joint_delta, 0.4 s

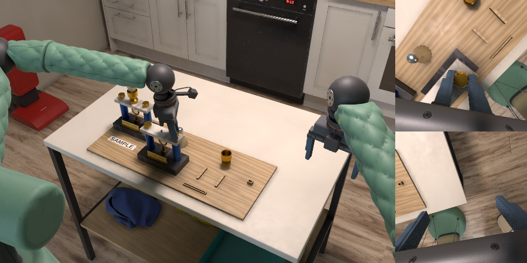R joints 123 58 -101 103 -70 102 -135, 719 -366 273, 0 0 -100, 0 -100 0, 110. L joints 123 44 -111 115 110 -74 8, 692 131 156, 8 -12 -99, -84 -54 0, 23. Torso joints 454. Camera -62 -562 1013, 60 48 -64, 60 -80 -3

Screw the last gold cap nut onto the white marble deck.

L479505520492512485335515
